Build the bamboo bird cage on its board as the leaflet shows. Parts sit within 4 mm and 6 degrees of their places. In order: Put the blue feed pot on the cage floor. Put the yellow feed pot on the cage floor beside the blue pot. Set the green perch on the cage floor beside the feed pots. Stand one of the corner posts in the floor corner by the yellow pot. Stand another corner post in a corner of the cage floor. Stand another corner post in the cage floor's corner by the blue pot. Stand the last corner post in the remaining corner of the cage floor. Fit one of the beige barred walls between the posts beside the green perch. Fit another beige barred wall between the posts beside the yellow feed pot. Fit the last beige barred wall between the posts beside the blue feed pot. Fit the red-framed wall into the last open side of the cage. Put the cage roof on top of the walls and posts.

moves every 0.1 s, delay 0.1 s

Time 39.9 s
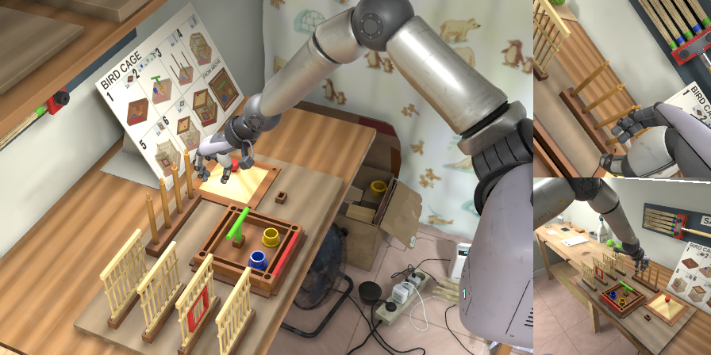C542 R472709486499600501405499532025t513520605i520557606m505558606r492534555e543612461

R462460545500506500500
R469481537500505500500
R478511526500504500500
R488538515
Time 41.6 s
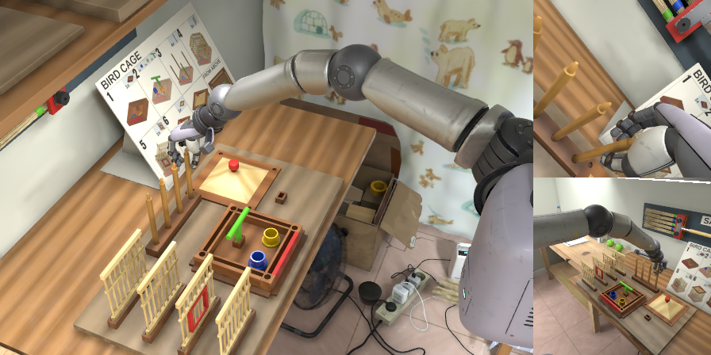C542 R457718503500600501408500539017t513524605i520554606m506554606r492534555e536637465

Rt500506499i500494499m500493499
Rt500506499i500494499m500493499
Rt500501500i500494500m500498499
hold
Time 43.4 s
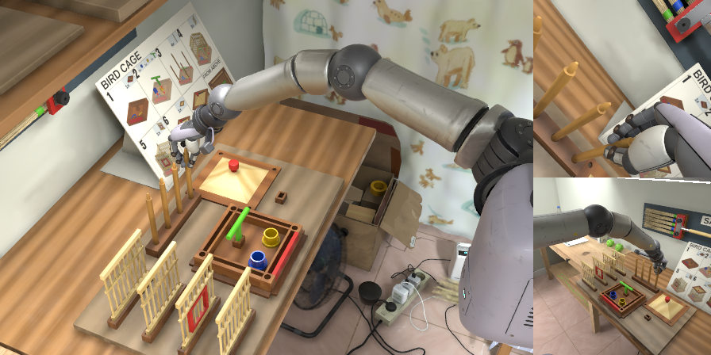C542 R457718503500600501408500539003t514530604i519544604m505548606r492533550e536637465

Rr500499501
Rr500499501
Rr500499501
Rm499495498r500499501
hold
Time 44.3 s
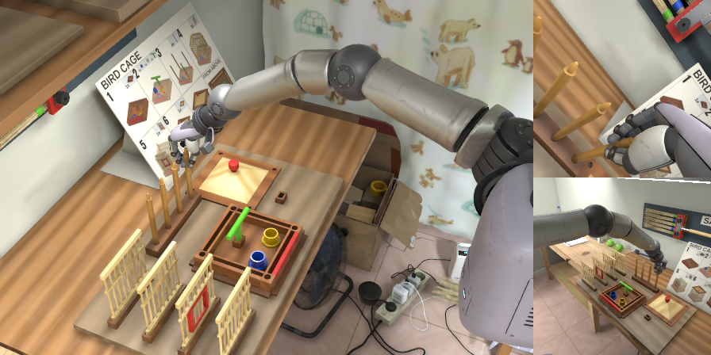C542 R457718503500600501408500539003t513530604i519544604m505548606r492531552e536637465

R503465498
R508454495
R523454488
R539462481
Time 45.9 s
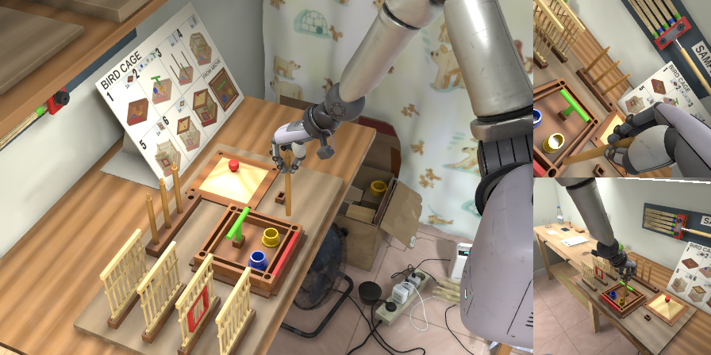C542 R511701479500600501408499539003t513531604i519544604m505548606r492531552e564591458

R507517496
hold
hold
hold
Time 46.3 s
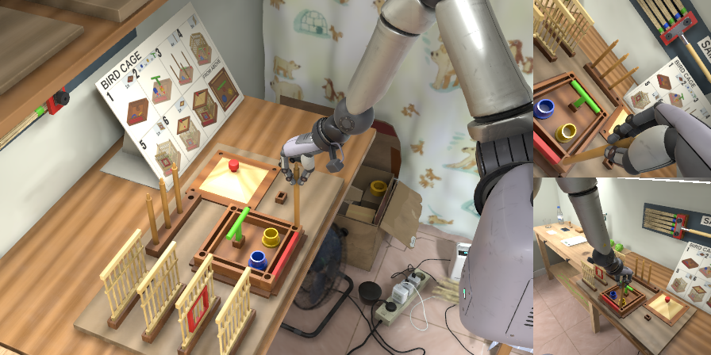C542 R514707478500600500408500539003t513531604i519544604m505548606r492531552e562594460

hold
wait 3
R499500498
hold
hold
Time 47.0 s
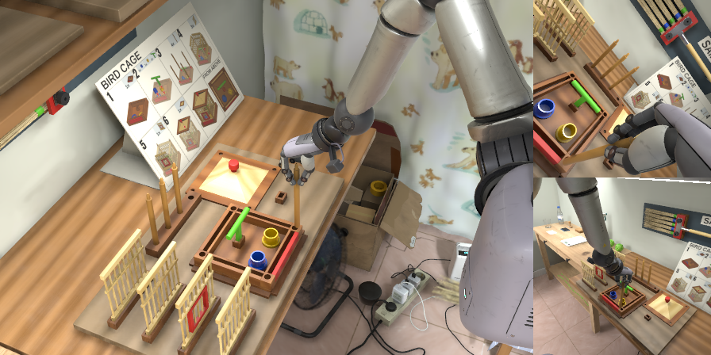C542 R514707478500600500408500539003t513531604i519544604m505548606r492531552e562594460

R500499499
hold
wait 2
R500500499501500501500
R501500498502500502500
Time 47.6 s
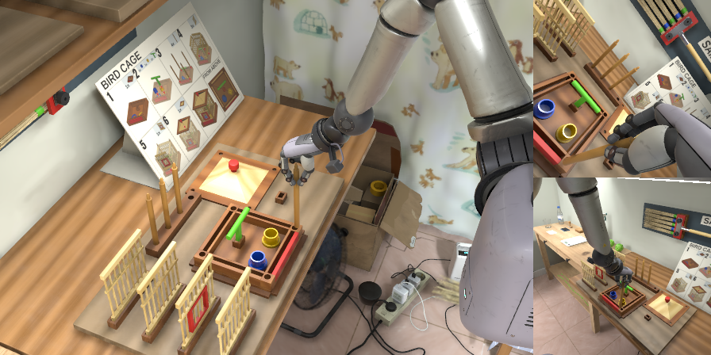C542 R514707478500600500408500539003t513531604i519544604m505548606r492531552e562594460

R501500497503500502500
R502500497504500502500
R501500497504500503500
R501501497504500503500
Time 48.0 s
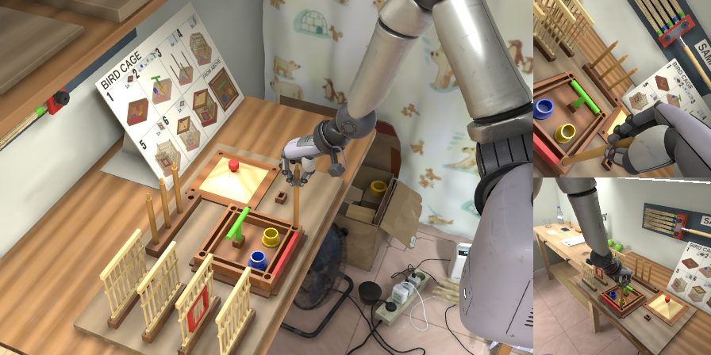C542 R514707478498600503408497539003t513531604i519544604m505548606r492531552e561594460

R501502498
R501504498502500501500
R501506499
R500506499
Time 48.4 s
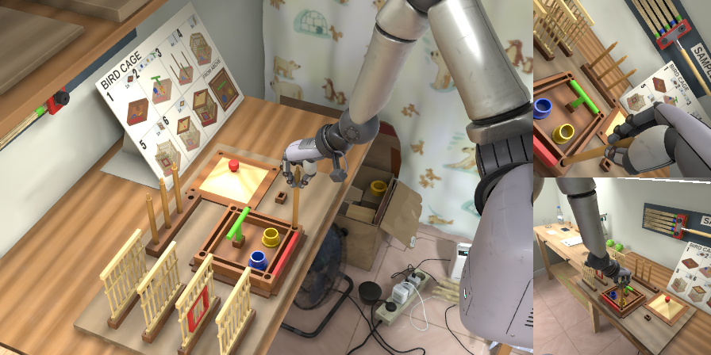C542 R515708477496600506408494539003t513531604i519544604m505548606r492531552e559595459

R500506499
R500506499
R500506499
R500506499
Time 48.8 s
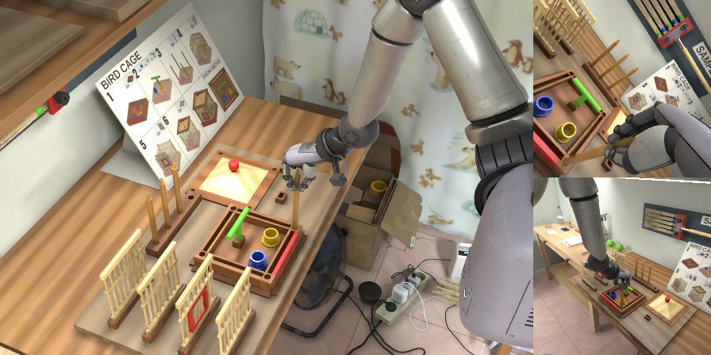C542 R515710477496600506408494539003t513531604i519544604m505548606r492531552e557596460

R500507499
R500507499
R500506499
R500506499
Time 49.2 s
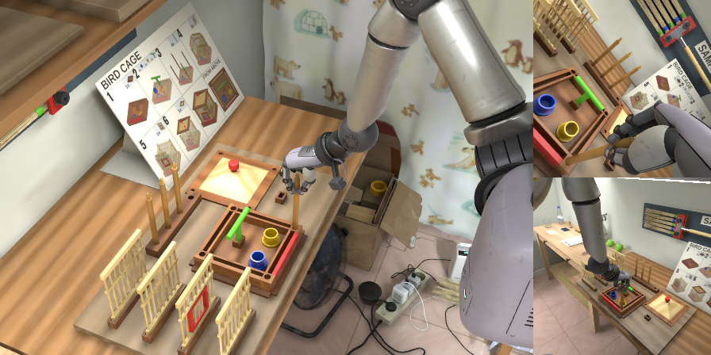C542 R515712477496600506408494539003t513531604i519544604m505548606r492531552e556598461

R500506499
R500506499
hold
hold
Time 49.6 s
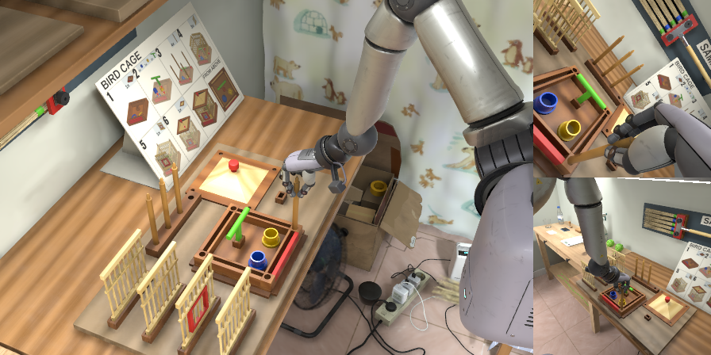C542 R515714477496600506408494539003t513531604i519544604m505548606r492531552e555600461

hold
hold
Rt500506498m500496498r500499501
Rt500502500i500499500m500499500
Rt500499500i500501500m500501500r500501500
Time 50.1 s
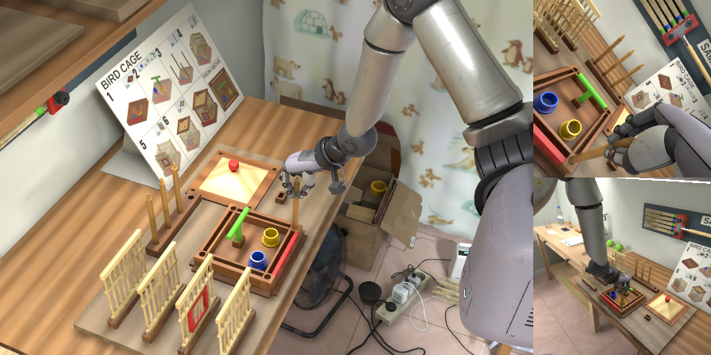C542 R515715477496600506408494539003t513530604i519544604m505549606r492530553e554600462

Rt500498500i500502500m500502500r500501499
Rt500497500i500504500m500503500
Rt500496500i500505500m500504500
Rt500493500i500510501m500507499r500501502
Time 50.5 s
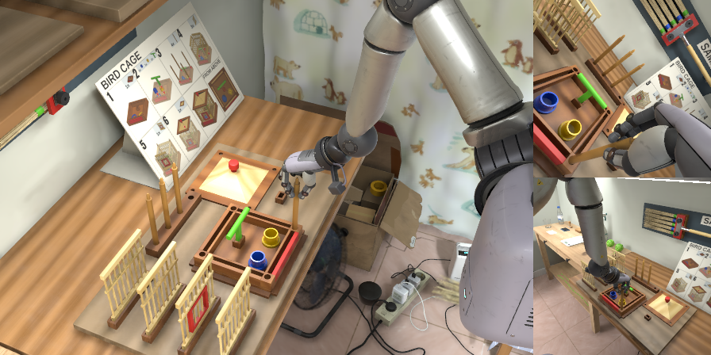C542 R515715477496600506408494539009t513528604i519546604m505552606r492531552e554600462

Ri500509501r500502502
Ri500507501r500502503
hold
hold
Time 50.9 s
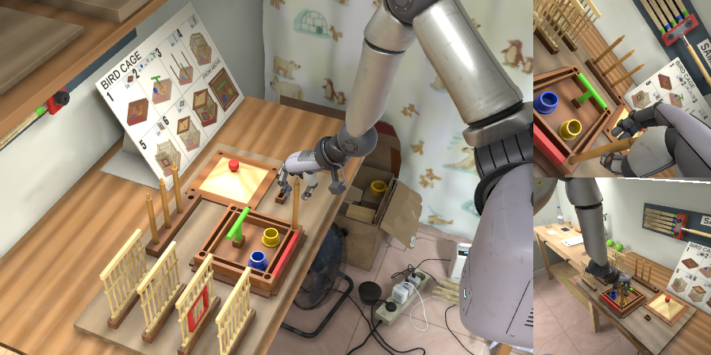C542 R515715477496600506408494539023t513522604i519556605m505558605r492533555e554600462

Rm501500500
R500498499
R501491499
R501481499
R500464499
R498450499
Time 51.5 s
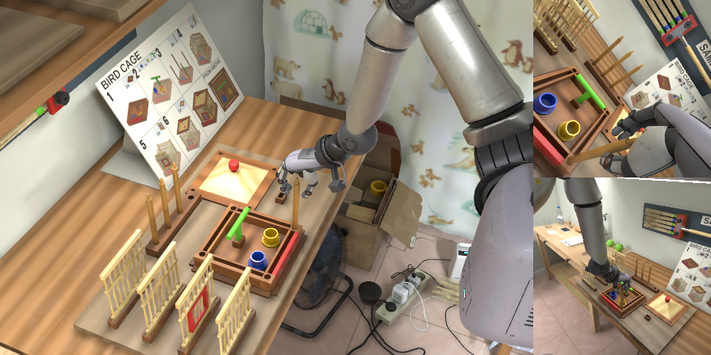C542 R515713478496600506408494539024t513521604i519557605m506558605r492533555e555599461

R490440501
R480438503
R463448508499500499500
R448462512
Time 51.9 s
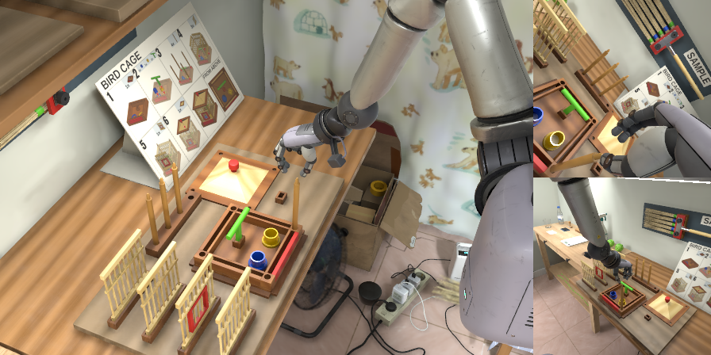C542 R512697478496600506408493539024t513521604i519557605m506558605r492533555e565588453

R436478515498501498500
R430490516
R428498516498500499500
R428501516498500499500
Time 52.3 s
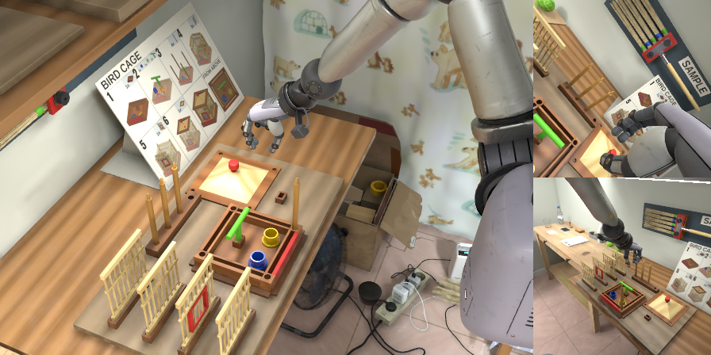C542 R495687482498600505408496539024t513521604i519557605m506558605r492533555e561588451

R428502516497500499500
R429504516
R431512516498500500500
R435522515498500500500
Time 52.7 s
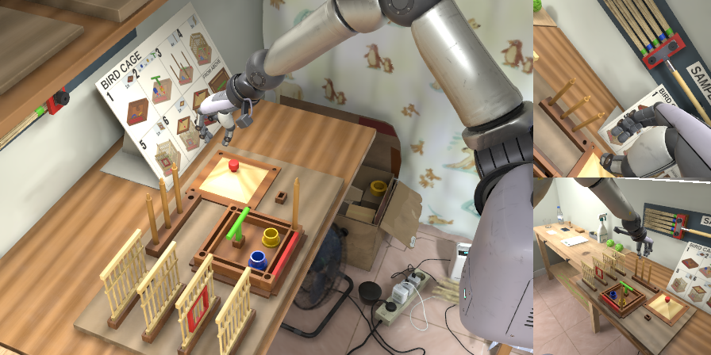C542 R473688487500600502408499539024t513521604i519557605m506558605r492533555e548599454

R447538512
R461552509
R478561505
R490561503
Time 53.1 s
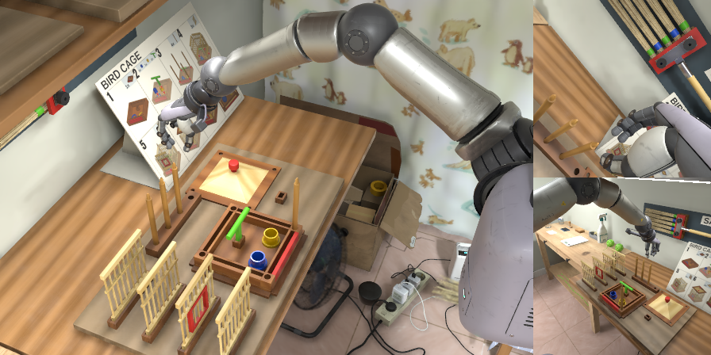C542 R454698491501600500408501539024t513521604i519557605m506558605r492533555e536617457

R497552501
R500538500
R501523499
hold
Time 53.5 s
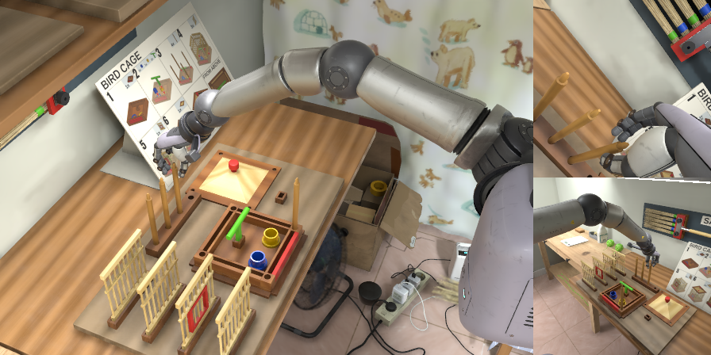C542 R452715492500600500408500540024t513521604i519557605m506558605r492533555e532632458

hold
hold
hold
hold
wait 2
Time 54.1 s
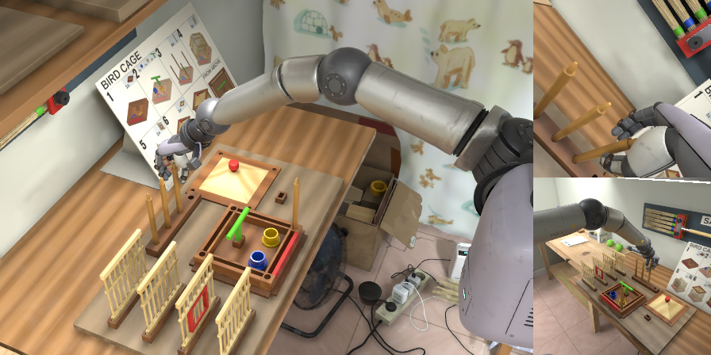C542 R452718492500600500408500539024t513521604i519557605m506558605r492533555e531634458

R501498499
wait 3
Rt500504500i500495500m500496500
Rm500495500
Rt500504500i500494500m500495500
Rt500504500i500494500m500495500
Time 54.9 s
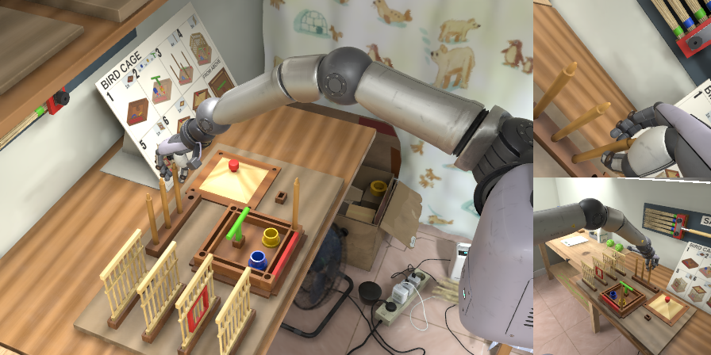C542 R452718492500600500408500540016t513524604i519553606m506554605r492533555e531634458

Ri500494500m500495500
Rt500503500i500494500m500494500
Rt500504501i500494500m500494500
Rt500501500m500498499
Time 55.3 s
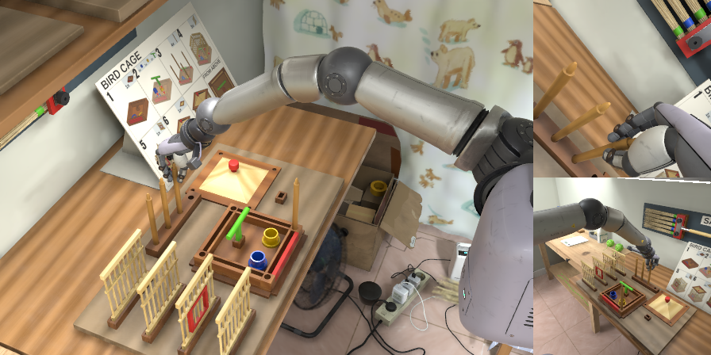C542 R452718492500600500408500540007t513527604i520546606m506548606r492533555e531634458

Rt500505498i500497498m499498498r500500499
Rt501511496i499496497m499496497r500500498
Rt501512495m499495497r500500497
Rt500508497i499499499m500495498
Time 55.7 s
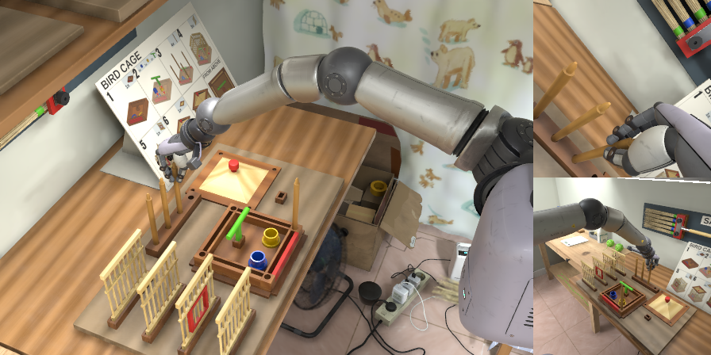C542 R452718492500600500408500540003t513530604i520542604m505548605r492533554e531634458

Rt500508498i499498500m500494498r500500498
Rr500500498
Rr500500498
hold
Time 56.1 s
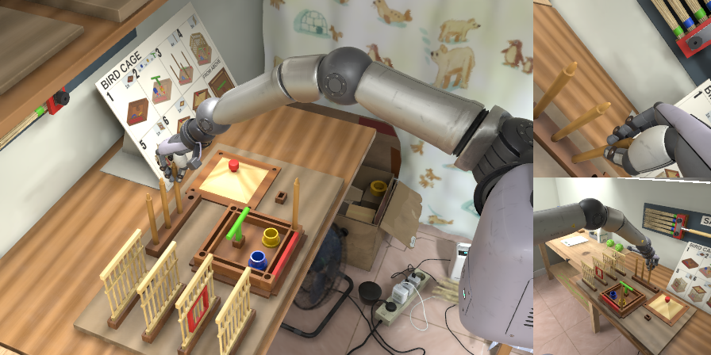C542 R452718492500600500408500540003t514530604i519543605m505548605r492533551e531634458

Rt499508497r500500498
Ri500498499r500499501
hold
hold
Rr500499501
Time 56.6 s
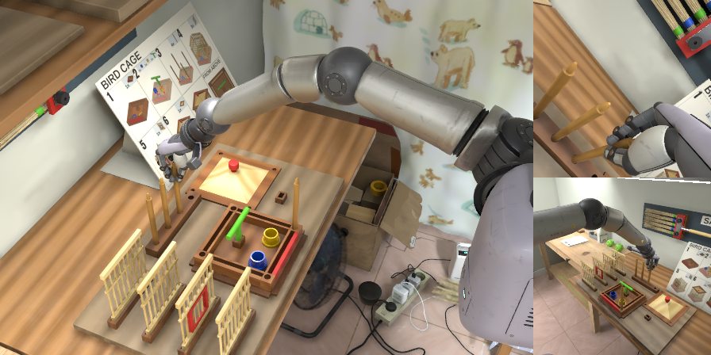C542 R452718492500600500408500539003t513530604i520542605m505548606r492533551e531634458

hold
Rr500499501
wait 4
R501491498
R501481498
R503466498
R508456499
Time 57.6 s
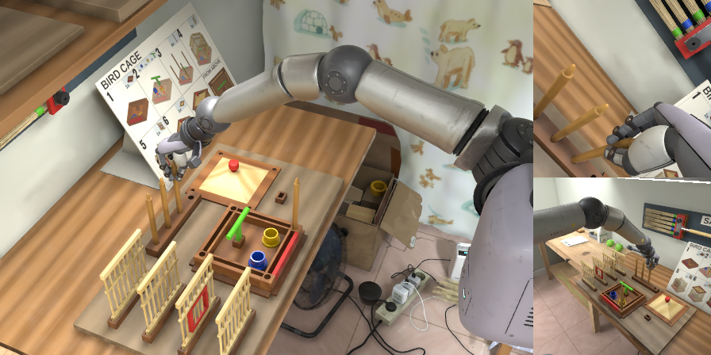C542 R452716492500600500408499540003t513530604i520542605m505548606r492531552e532632458

R523456499
R540464499
R556478499500500499500
R564490498
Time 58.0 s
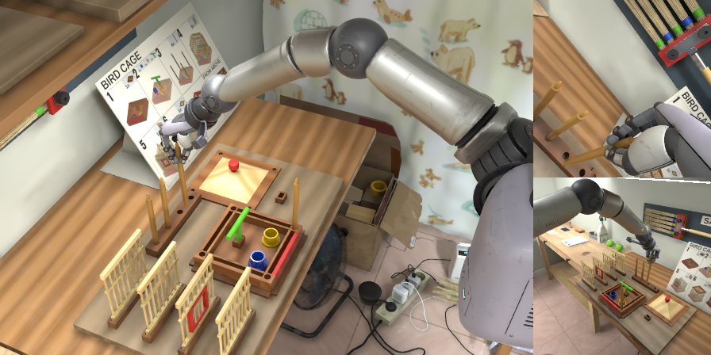C542 R457704492499600500408499539003t513530604i520542605m505548606r492531552e536619458

R564500498
R557507497
R540513498
R523515498
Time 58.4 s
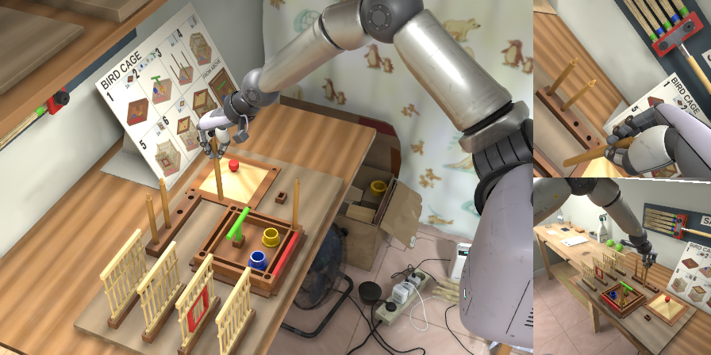C542 R476702492500600501408500539003t513530604i520542605m505548606r492531552e547607461

R509513499
hold
hold
hold
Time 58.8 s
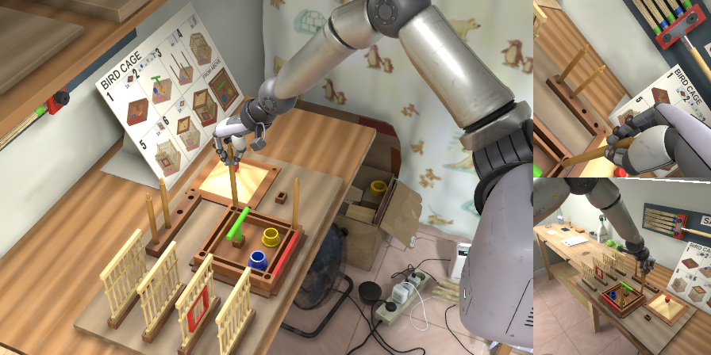C542 R481706492500600500408500539003t513530604i520542605m505548606r492531552e548607463

hold
R501499499
R501499498501500501500
R502499498502500502500
R502499497503500503500
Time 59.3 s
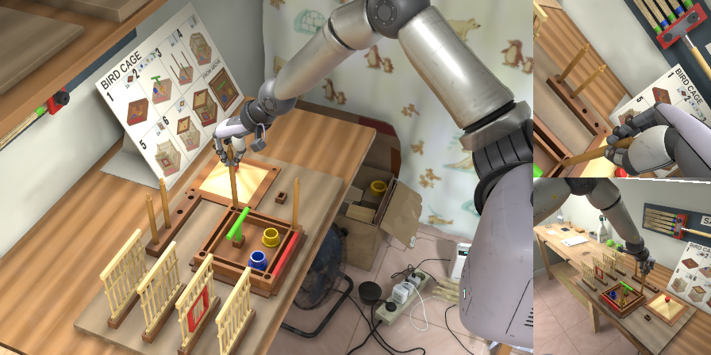C542 R481707492500600500408500539003t513530604i520542605m505548606r492531552e548607463

R502499497503500503500
R501500497503500503500
R501500498503500503500
R501502498
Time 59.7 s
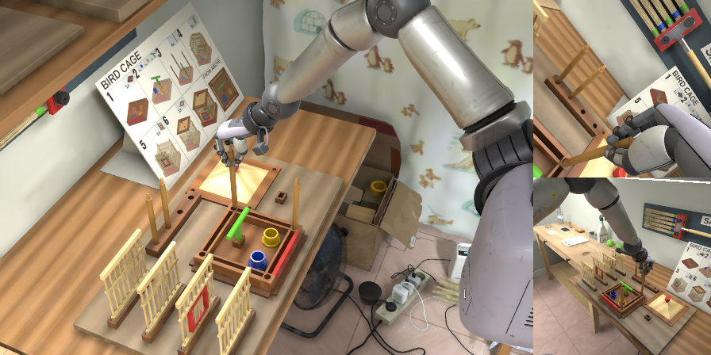C542 R482707492497600503408496539003t513530604i520542605m505548606r492531552e548607462

R501504499
R501506499501500501500
R501506499
R501506499
